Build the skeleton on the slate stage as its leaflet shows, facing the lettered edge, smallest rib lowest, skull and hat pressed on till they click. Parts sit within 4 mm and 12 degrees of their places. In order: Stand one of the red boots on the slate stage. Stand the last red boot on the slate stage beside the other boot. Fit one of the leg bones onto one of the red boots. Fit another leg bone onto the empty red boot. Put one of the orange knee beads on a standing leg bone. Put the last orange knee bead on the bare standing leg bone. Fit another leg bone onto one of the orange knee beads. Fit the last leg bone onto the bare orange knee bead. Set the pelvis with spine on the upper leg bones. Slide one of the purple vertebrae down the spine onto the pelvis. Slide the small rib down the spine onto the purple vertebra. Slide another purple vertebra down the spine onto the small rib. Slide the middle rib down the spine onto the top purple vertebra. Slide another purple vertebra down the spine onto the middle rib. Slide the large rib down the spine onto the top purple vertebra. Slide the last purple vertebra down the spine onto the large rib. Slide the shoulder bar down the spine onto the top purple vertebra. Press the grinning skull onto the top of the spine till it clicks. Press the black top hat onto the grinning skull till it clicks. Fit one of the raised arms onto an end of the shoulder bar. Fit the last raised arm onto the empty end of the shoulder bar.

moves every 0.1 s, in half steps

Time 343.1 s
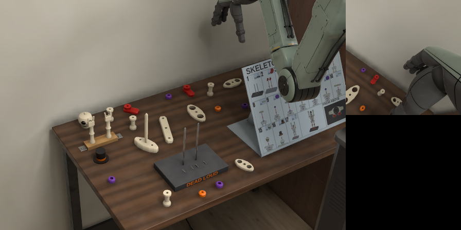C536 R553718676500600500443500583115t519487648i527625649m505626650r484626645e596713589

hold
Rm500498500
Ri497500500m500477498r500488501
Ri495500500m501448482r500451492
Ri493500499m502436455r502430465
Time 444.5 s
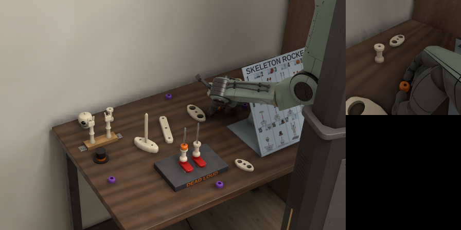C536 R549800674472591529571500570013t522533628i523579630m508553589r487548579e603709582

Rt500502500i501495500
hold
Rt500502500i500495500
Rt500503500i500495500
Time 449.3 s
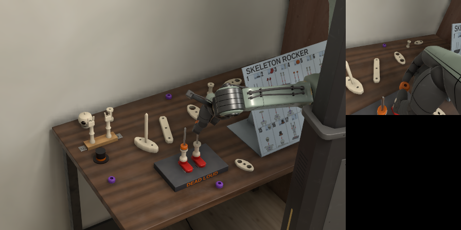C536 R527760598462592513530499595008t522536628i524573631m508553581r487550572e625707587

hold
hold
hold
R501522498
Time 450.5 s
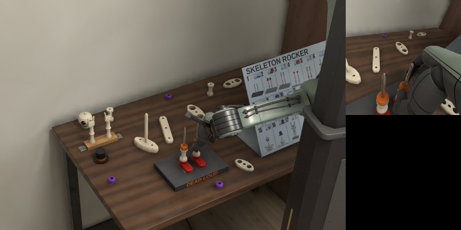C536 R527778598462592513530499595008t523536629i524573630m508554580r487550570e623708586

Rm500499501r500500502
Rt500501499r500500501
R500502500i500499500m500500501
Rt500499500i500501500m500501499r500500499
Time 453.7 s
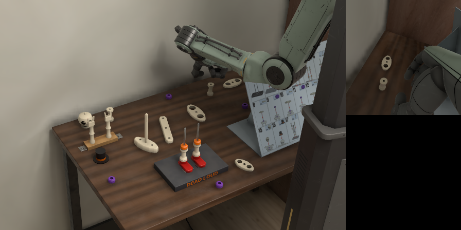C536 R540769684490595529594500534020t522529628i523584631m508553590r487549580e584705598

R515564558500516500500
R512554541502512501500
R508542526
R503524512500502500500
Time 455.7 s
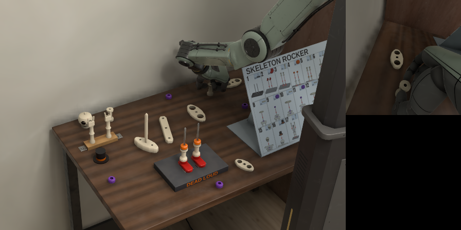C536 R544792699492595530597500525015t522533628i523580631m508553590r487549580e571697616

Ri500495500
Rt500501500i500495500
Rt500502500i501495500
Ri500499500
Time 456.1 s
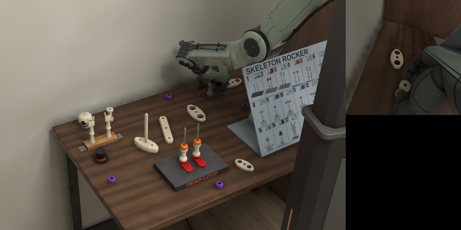C536 R544793699492595530597500525010t522534629i524575631m508553590r487549580e571696616

Rt500502499i500497498m500500499r500500499
Rt501505498i501494497m500499496r500500496
Rt501508497i502492496
Rm500500496r500500496
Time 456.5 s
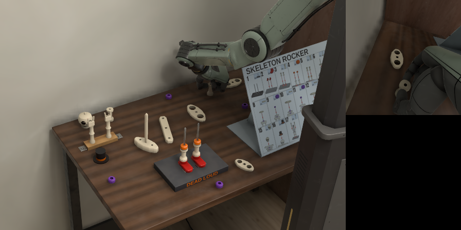C536 R544793699493595530597500525008t523536628i524573630m508552586r487549576e571696616

R500496500t500508497i501491496m500500496r500500497
R500484500t500508497m500500496r500500497
R500470497500498500500m500500496r500501497
R496464485500494500500m500500496r500501497
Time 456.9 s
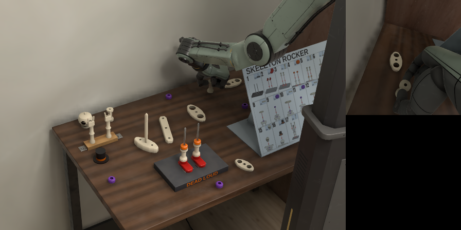C536 R544788699492595530597500526007t523536628i524573630m508552581r487549572e573698614

R492464470500488500500
R489460457501484498500m500500497r500501497
R488456449503480500500
R487452443502478501500m500501498r500501497
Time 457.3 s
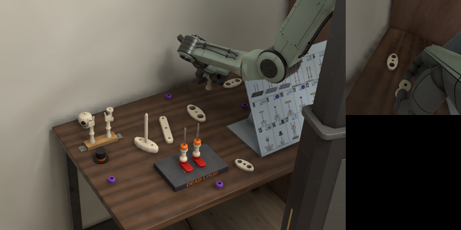C536 R541779689488595529592500539007t522536628i524573630m508552577r487551569e582704602

R487450436500474500500
R485448429500472500500
R482446423500470500500m500501499r500501500
R481446417500468500500
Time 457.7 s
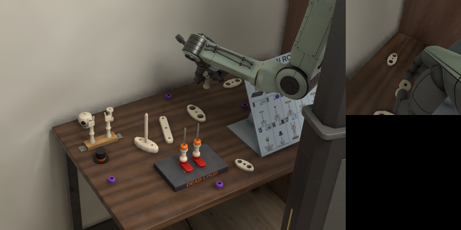C536 R538767672482595526582499558008t522536628i524573630m508554576r487551567e594708589

R484450414500466500500
R485454412500466500500
R484458409499466502500
R485462408499466502500
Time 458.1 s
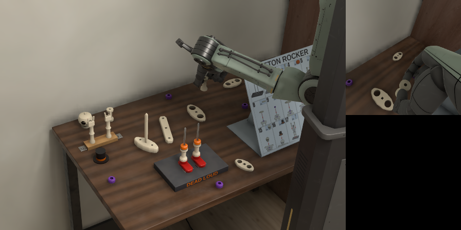C536 R534756652476595521565499576008t522536628i524573630m508554576r487552568e607709579

R487466406498466499500
R485468405498466499500
R486472403497468500500
R489478403497468500500
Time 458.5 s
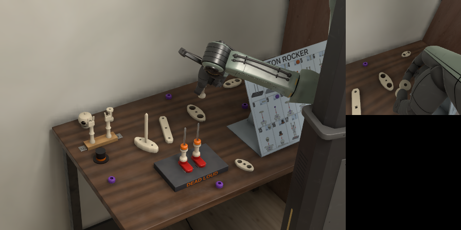C536 R531749631473595515544499590008t522536628i524573630m508554576r487552568e619708577

R490482401497468500500
R489484400497470500500
R489486403497472500500
R491490407497474500500
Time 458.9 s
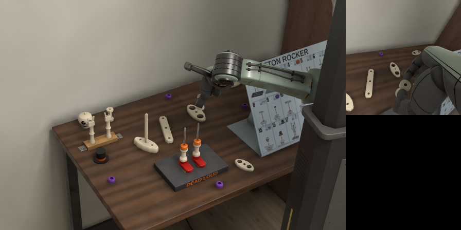C536 R529746609470595509524498597008t522536628i524573630m508554576r487552568e627707582

R492496423497478500500
R495502439496484499500
R497510463496490499500
R497516483
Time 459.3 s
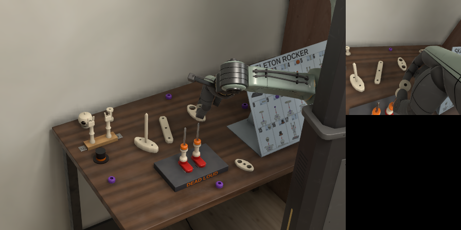C536 R528747598470595505514500599008t522536628i524573630m508554576r487552568e627707586

R499512494
hold
hold
hold
R500504500500498500500
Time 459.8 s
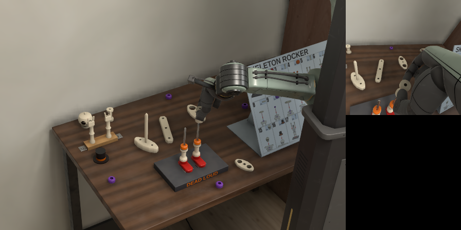C536 R528748597470595504514500599008t522536628i524573630m508554576r487552568e627707586

R499506502
R499506502
R499506502
R500508500
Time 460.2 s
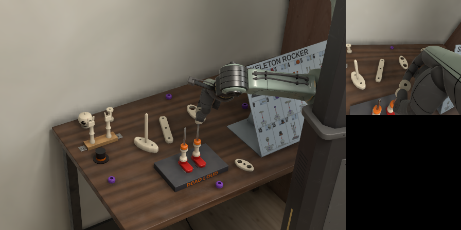C536 R528749598470595504513500599008t522536628i524573630m508554576r487552568e628707586

R500508500
R500508500
R500508500
R500508500
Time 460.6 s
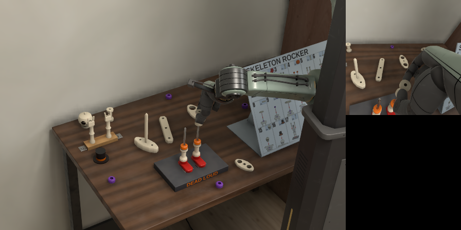C536 R528751598470595504513500599008t522536628i524573630m508554576r487552568e628707586

R500508500
R500508500
R500508500
hold
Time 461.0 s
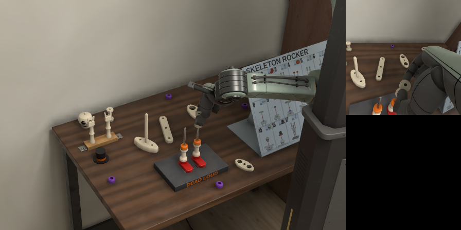C536 R528753598470595504513500599008t522536628i524573630m508554576r487552568e628707586

hold
hold
R500518500
R500538500
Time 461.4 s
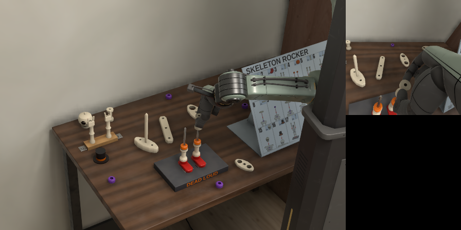C536 R528755598470595504513500599008t522536628i524573630m508554576r487552568e628707586

R502548501
R503548500
R501538498
R500524500
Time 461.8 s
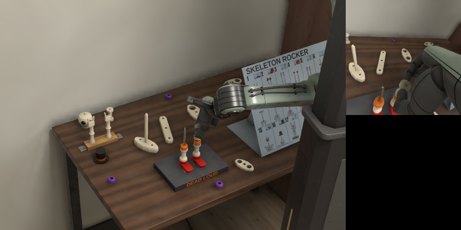C536 R528765598470595504513500599008t523536628i524573630m508554576r487552568e628707586

R500512500
hold
hold
R500502500t501506498i501493498
Rt500502499i500498499
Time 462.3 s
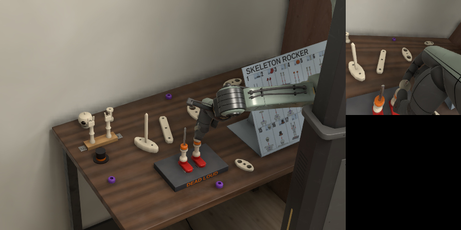C536 R528766598470595504513500599008t523536628i524574630m508554576r487552568e628707586

Rt500499500i500500499
hold
Rt500499500i500500499
R502498501t500499500i500501500
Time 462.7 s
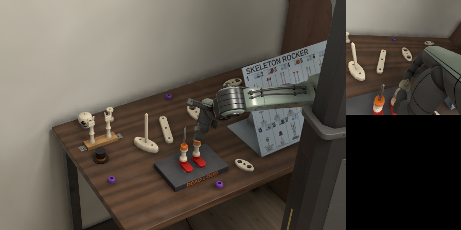C536 R528767598470595504513500599010t523535629i524575630m508554576r487552568e628707586

R506488499t500497500i500503500
R510478497t500492501i499508500m500499504r500499503
R511472498t500493500m500499507r500499506
R513472499t499498500i499504500m500500507r500499506
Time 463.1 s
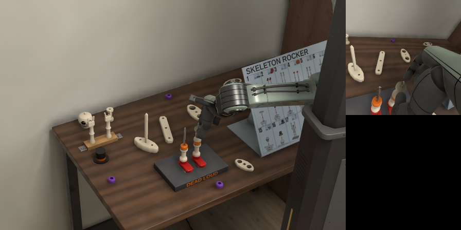C536 R529762597470595504513500599020t523528629i523582630m508553580r487551571e630706587

R507482500m500500507r500499506
Rt500502500m500500506r500498505
R500500500m500499505r500498505
hold
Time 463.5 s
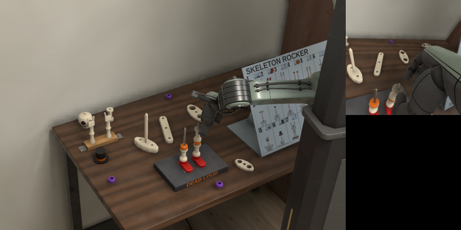C536 R530760597470595504513500599019t522529629i523583630m508553588r487549578e631706587

hold
Rt500498505i499504507m500500501
Rt500487515i497517517
Rt502470519i497532518
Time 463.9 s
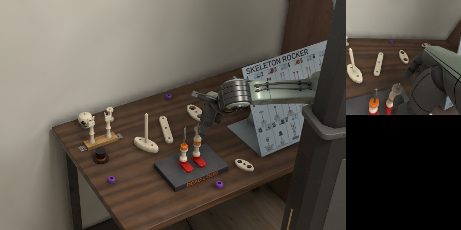C536 R531760597470595504513500599034t523521640i520596644m508552590r487548579e631706587

Rt499466513i499531510
Rt497473504i500522501
hold
Rt498494499
hold
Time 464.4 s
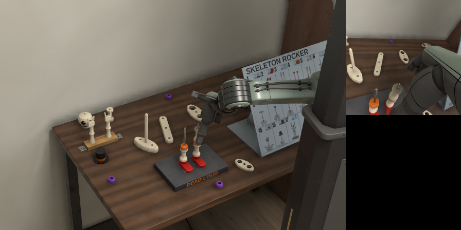C536 R530760597470595504513500599080t520489648i519623649m508552590r487548579e631706587

hold
R489480515500492497500t500502501i500498501
R476460530499484494500t500506501i500494501
R459450542497480493500t500509501i500491501
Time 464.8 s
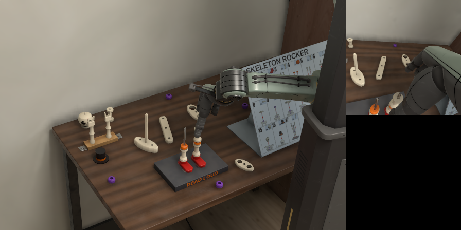C536 R527754601472596500505501600074t520492649i520618650m508552590r487548579e631706585

R446450550495476494500t500510500i500491500
R435458559495474494500t500510500i500491500
R423470565497472493500t500510500i500490500
R416486568499472492500t500510500i500490500
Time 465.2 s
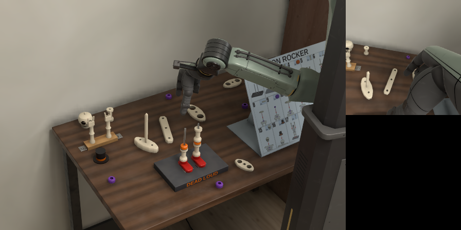C536 R514747613478597492487505599058t520503649i520607650m508552590r487548579e619709579

R413502568501474491500t500511500i500489500
R412516567503474492500t500511500i500490500
R414524564505474494500t500511500i500489500
R417532563506476495500t500510500i500489500
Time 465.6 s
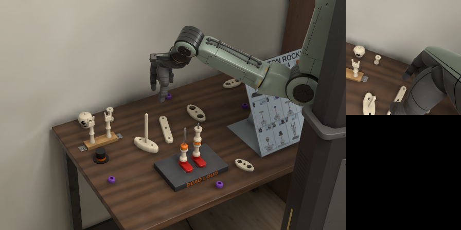C536 R493751629488599489465506594035t520518649i520592650m508552590r487548579e598709582

R418538562506476495500t500510500i500494500
R419544560507476493500t500509500i500495500
R422548560509476494500t500500499i500496500
R427550556510476497500t500498500i500499500
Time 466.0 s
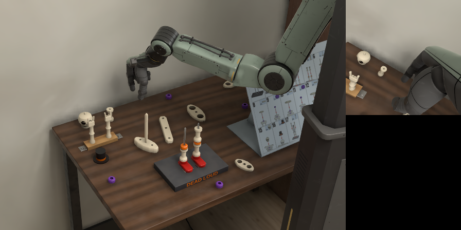C536 R476761643495600493448504586024t520525648i520585650m508552590r487548579e580706590

R434550551510476497500t500501500i500498500
R441550544510478497500t500502500i500496499
R447550536507480497500t500508499i501490498m500500497r500500498
R453548530507480497500t500502500i500499500m499500500r500500501
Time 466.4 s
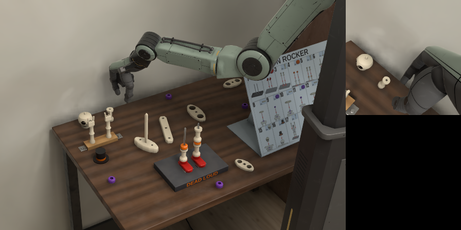C536 R464771653500600497435502576018t520529648i521579649m508552588r487548579e566700598

R463542520506484499500t500502500i500499500r500500501
R475536507504490501500i499505501m500500502
R488520499
hold
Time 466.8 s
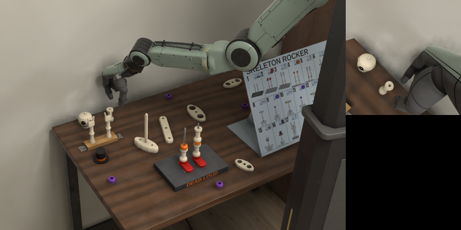C536 R459777655501600500430500571019t520529648i520583650m508552590r487548580e558695602

R500502497
hold
hold
R488510496
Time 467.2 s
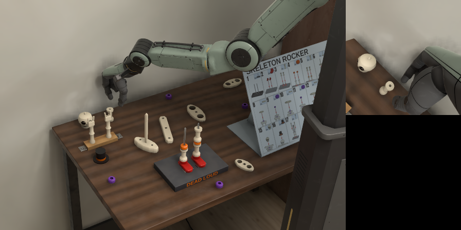C536 R459778655500600500430500571020t520529648i520584650m508552590r487548580e558695602

R478520494
R476528495
R482534497
R490532497
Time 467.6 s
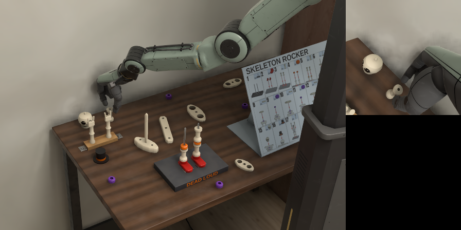C536 R454785654501600500430500571020t520529648i520584650m508552590r487548580e550690605

R496524499
R500512500
hold
hold
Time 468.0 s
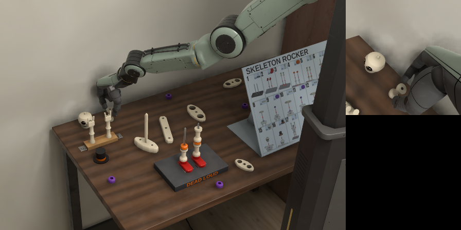C536 R454787654500600500430500571020t520529648i520584650m508552590r487548580e547687606

R500500500t499501501i500498500
R500502503t500504500i501494500
R500502503t500505500
Rt500505500i501494500
